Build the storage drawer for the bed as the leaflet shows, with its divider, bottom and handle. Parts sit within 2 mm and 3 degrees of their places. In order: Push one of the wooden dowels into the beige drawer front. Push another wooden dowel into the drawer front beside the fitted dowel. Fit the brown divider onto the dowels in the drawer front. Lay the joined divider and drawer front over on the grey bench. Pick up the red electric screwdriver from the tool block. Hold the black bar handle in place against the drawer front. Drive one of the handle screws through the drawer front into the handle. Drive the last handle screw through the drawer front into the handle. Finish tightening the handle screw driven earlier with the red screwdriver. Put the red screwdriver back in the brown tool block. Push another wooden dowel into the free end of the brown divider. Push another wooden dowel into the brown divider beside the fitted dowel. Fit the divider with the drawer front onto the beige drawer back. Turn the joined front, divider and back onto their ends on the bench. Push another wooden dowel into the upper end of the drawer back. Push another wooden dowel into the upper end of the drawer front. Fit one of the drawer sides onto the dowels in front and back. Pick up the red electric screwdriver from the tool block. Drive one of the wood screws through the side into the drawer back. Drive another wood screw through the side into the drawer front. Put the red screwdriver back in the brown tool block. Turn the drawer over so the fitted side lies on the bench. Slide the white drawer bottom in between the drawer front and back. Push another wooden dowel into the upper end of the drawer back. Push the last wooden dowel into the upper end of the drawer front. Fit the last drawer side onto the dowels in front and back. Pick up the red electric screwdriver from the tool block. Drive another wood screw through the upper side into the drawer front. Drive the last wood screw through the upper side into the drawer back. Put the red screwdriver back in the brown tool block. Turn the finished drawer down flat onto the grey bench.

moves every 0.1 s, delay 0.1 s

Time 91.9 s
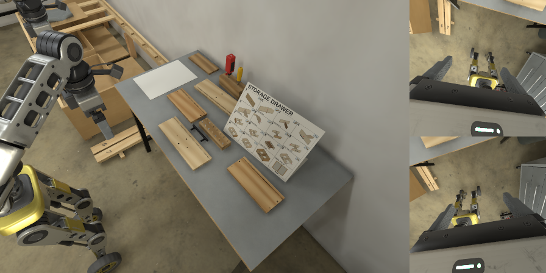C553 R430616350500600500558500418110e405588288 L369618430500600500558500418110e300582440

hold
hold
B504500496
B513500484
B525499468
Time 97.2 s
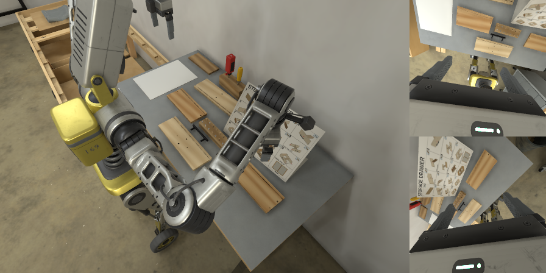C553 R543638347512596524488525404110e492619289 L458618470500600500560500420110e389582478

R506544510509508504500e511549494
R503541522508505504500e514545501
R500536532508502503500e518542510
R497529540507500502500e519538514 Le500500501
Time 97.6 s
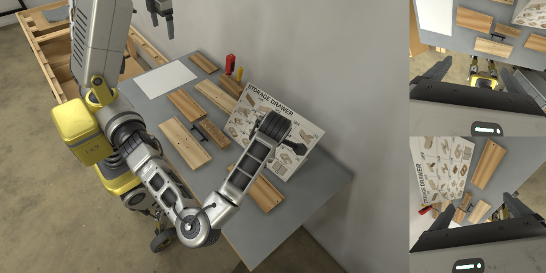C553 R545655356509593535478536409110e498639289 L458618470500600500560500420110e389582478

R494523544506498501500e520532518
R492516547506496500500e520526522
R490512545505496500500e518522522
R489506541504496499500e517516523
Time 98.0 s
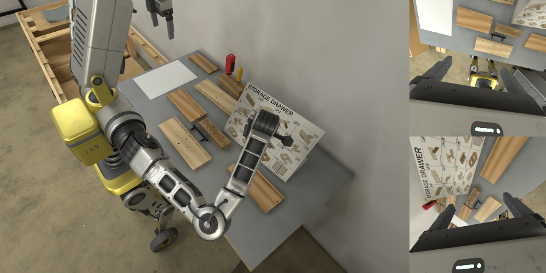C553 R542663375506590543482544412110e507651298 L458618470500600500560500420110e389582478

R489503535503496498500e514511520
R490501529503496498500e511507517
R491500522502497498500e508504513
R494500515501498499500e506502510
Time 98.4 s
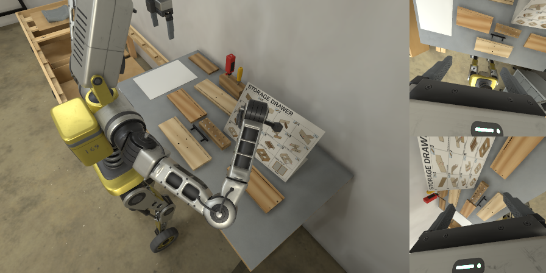C553 R537664388506588547488547413110e512655306 L458618470500600500560500420110e389582478

R497500508
R499500502501499500500
hold
hold
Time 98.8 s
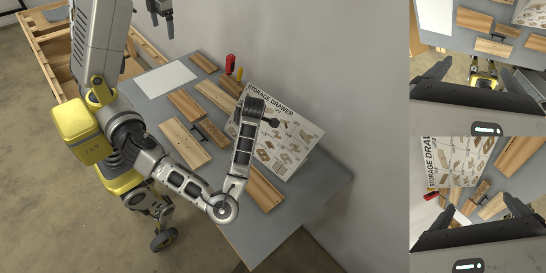C553 R536664390506588548489548413110e512655307 L458618470500600500560500420110e389582478

hold
R498505506499498498460 L499504507499503500500e500507509
R494512513499494496460 L497510515497506501500e499515518
R489521525498489493460 L494520527495509501500
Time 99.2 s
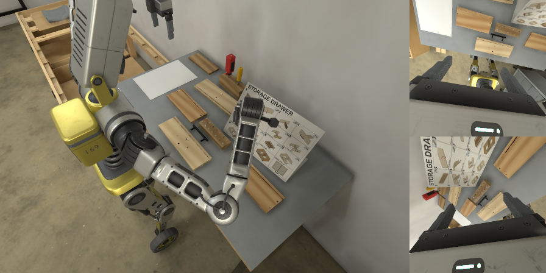C553 R535667392506588547494548412080e513657308 L458620473500600498557499418110e389585482

R485529534497486491460 L492528535495510500500
R481534540496483489460 L490533539495509498500
R480536542496482489479 L488536540495506498500
R481536543496482489500 L487539539497503498500e480525520
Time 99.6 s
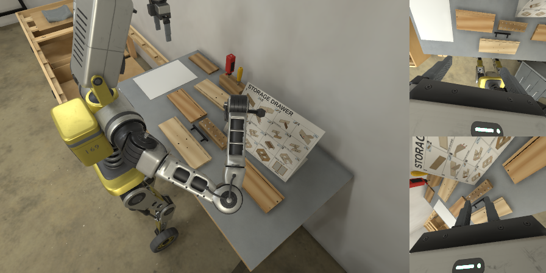C553 R528680408509589544521542412020e517665320 L453633489501600490546491412110e383596493

R481536542496482489500 L485540538499500498500e479528519
R480536541496482489500 L483540537501497498500e478532519
R480536542496482490500 L482541536502495499500
R481536542495481490500 L480541535503494500500
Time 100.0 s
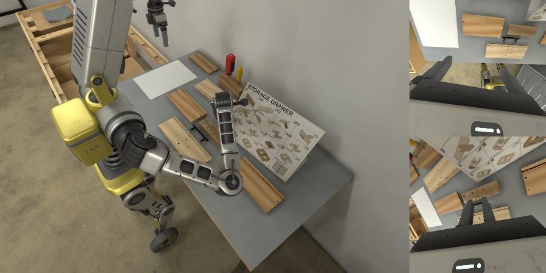C553 R519696426511590541550531419020e518673337 L446651505504599491548490413110e374609501

R481536541495481490500 L478541534504493501500e480531510
R481535542496482490500 L477539532505493502500e481528507
R481535542495482490500 L478537529505493502500e484524505
R481535542495481490500 L483528522504494502500e487519503
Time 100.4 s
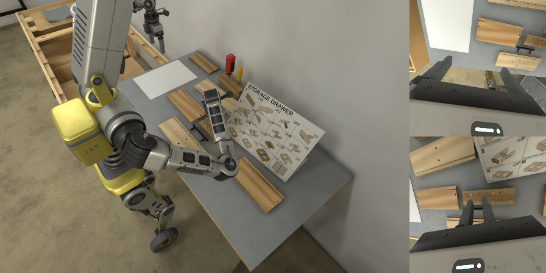C553 R511711444514592538574516435020e515678354 L437668518502600497557497418110e366620504

R481535541495482490500 L489518514503496502500e493513502
R484534535496484492500 L495508506
R487531529497487494500 L498502501
R492526518498492496500
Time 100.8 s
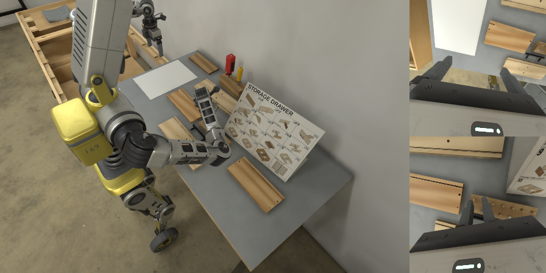C553 R504726460516592535589502454020e510681370 L434673522500600500560500420110e364624504

R496520508499496498500
R499514502
R500509501
hold
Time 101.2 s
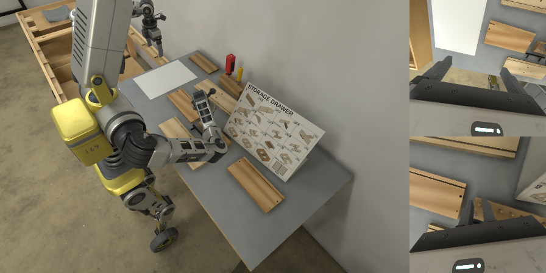C553 R503733462517592535590500457020e508682372 L434673522500600500560500420110e364624504

hold
R500500499
hold
hold
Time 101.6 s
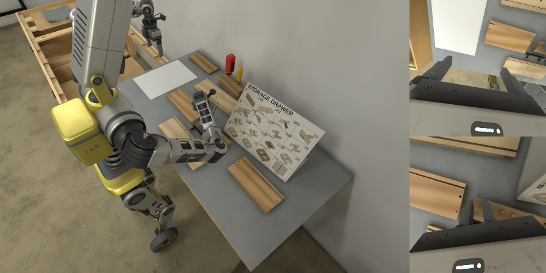C553 R503733462517592535590500457020e508682372 L434673522500600500560500420110e364624504

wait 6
R500501500
R500503500
R500506500
R499508501
R499509501
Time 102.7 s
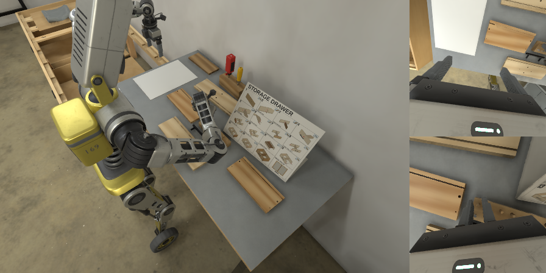C553 R503735462517592535590500457020e507683372 L434673522500600500560500420110e364624504

R500509500
R500506500
R500504500500500500480
hold
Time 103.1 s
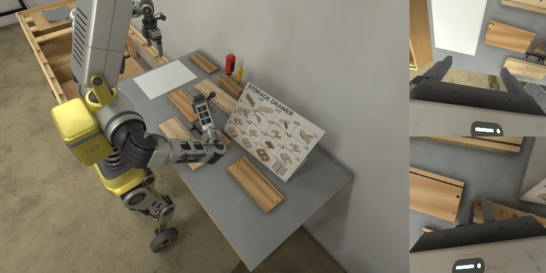C553 R503738462517592535590500457019e507684372 L434673522500600500560500420110e364624504

hold
hold
R500500500
R500496500
R499490499500499500500
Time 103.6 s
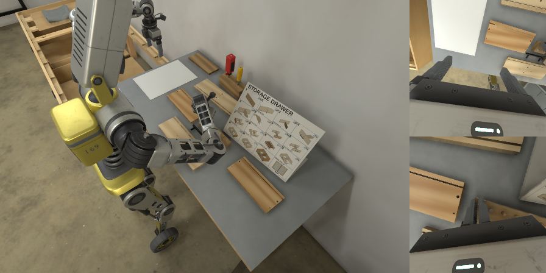C553 R503738462517592535590500457006e507684372 L434673522500600500560500420110e364624504

R497480497501498500500e504497497
R491474493501496499500
R480473484500491498500
R469475474500486497500
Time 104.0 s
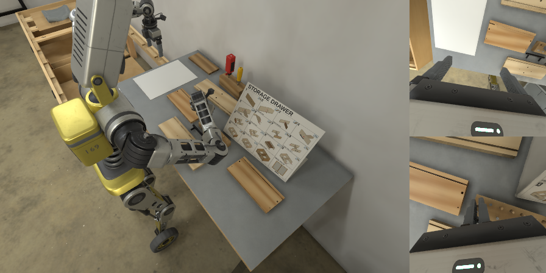C553 R498728459516592537593499464006e510682369 L434673522500600500560500420110e364624504

R460484464500483497500
R455493458500481498500e505504473
R453502456499481500500e502507472
R454509456498482502500e500508473
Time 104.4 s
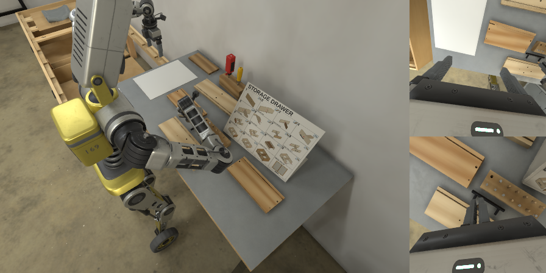C553 R480723442508591541599496489006e512682358 L434673522500600500560500420110e364624504

R458516458498484503500e498509473
R465521463498486503500
R476522475499491503500
R486520486499495502500
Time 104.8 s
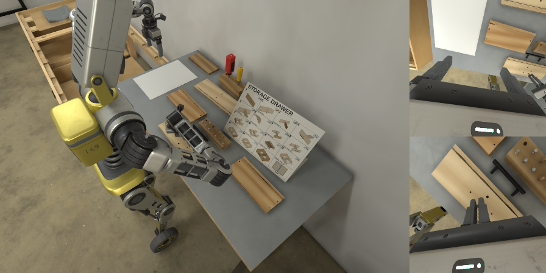C553 R466731427497592539600499509006e511686348 L434673522500600500560500420110e364624504

R494515494
R499510498
R500505500
hold
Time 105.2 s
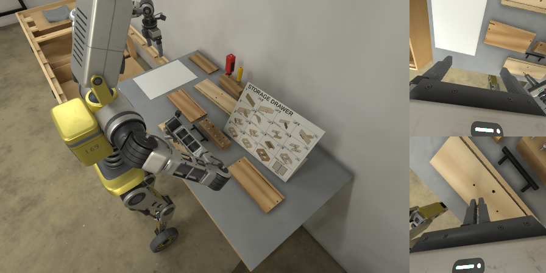C553 R464736425496592538599500511006e510687346 L434673522500600500560500420110e364624504

hold
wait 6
R500502500
R500504500
R501507500
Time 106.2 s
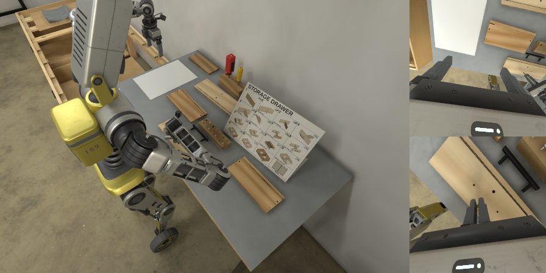C553 R464737425496592538599500511006e510688346 L434673522500600500560500420110e364624504

R501509500
R500510499
R500510499
R500512500500500499500
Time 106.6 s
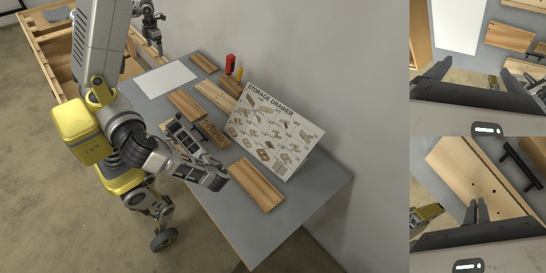C553 R465740425496592539599500511006e509688345 L434673522500600500560500420110e364624504

R500513500
R500513500
R500513500
hold
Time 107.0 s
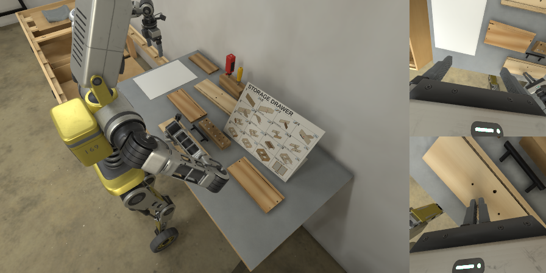C553 R464741426497592540599499511007e509689345 L434673522500600500560500420110e364624504

R500510499
L501500501
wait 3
R500506499
R500503499
R500500499
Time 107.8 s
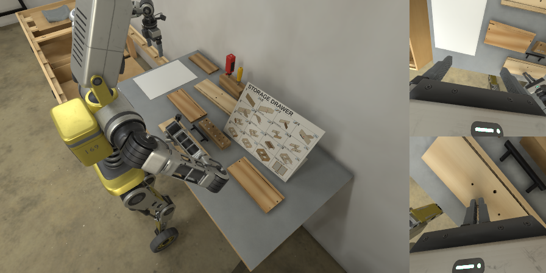C553 R464742426497592539599499511006e509689345 L434673522500600500560500420110e364624504

R500498499499500500514
R500497499
hold
hold
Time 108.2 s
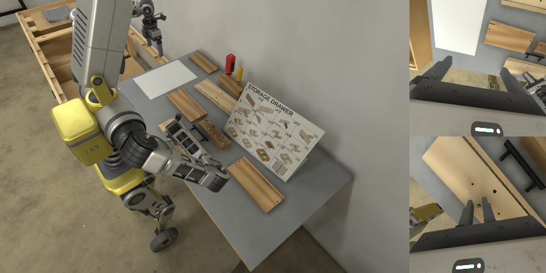C553 R464741425497592539599499511020e509689346 L434673522500600500560500420110e364624504

R500499500
R500495500
R501490501
R507485504501503500500
R516481509502506500500
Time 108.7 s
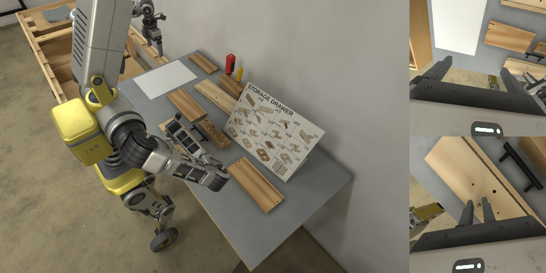C553 R465738425497592539599499511020e510687346 L434673522500600500560500420110e364624504

R531483516503510499500
R544487522504514499500e504494499
R551490526505517499500
R554492527506518498500
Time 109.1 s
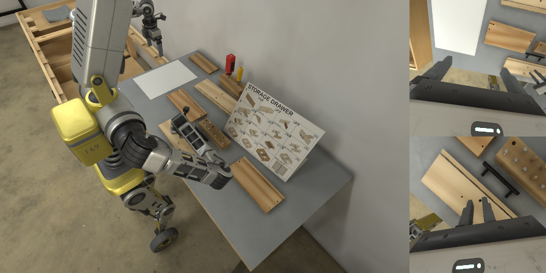C553 R477732432503590543600498497020e512685346 L434673522500600500560500420110e364624504

R556492529507519498500
R555492528508518499500
R548495524507516499500
R539499519506513499500
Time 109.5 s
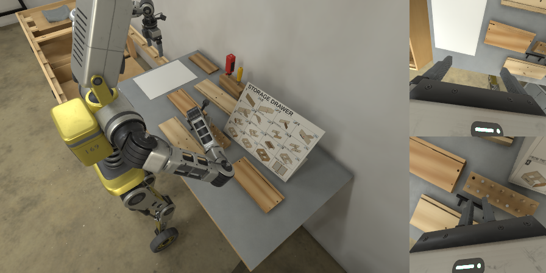C553 R503728445518585549594498467020e513682349 L434673522500600500560500420110e364624504

R524506513504508499500
R512511506502504499500
R503512502501501500500
R501509500
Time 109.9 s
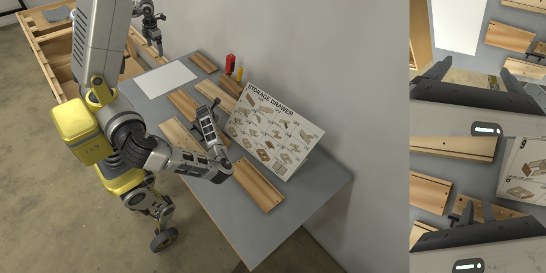C553 R512731449525583550590499457020e512684351 L434673522500600500560500420110e364624504

R499505500
hold
hold
hold
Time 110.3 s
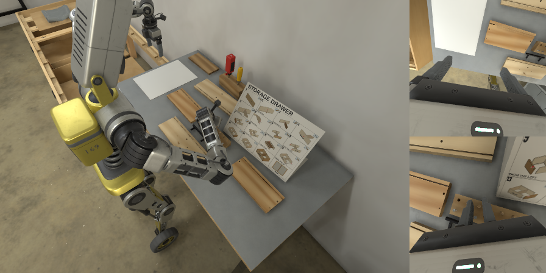C553 R512733450524583551591500457020e512684351 L434673522500600500560500420110e364624504

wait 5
R500502500
R500505500
R499509500
R499511500
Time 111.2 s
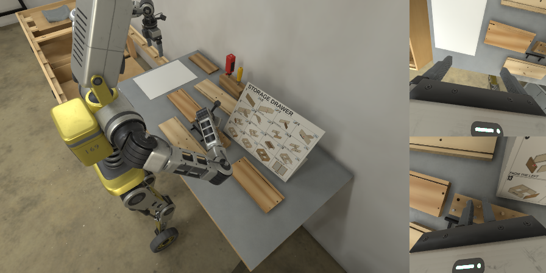C553 R512735450524583551590500457020e511685351 L434673522500600500560500420110e364624504

R499509500
R500507500500500500480
hold
hold
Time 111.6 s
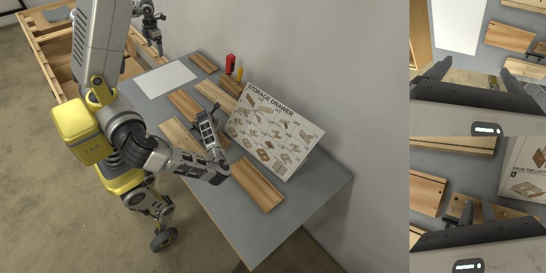C553 R512738450524583551590500457006e511686351 L434673522500600500560500420110e364624504

hold
R500499500
R500495500
R499489500
R495480498500498500500e503496497
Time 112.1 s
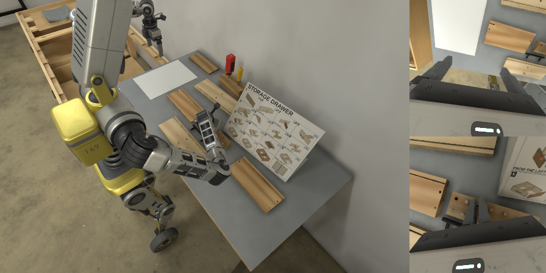C553 R511736450524583551591500458006e511685351 L434673522500600500560500420110e364624504

R489474496500495499500
R475472490500488499500
R460476484500482499500
R449487477500478499500
